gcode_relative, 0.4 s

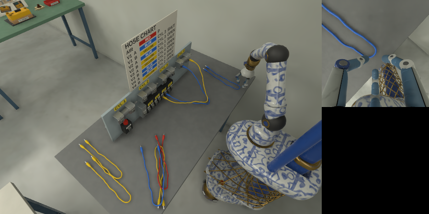R 327 -345 58, 1 0 -100, -100 -10 -1, 36, tips 0 -26 146, 23 13 147, -23 13 146. Base. Camera 183 803 1042, 38 -48 -79, -78 -62 0

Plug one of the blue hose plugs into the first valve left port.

G91 G1 X-0.1 Y0.0 Z16.8 A0.3 B0.2 C0.0 S35.8
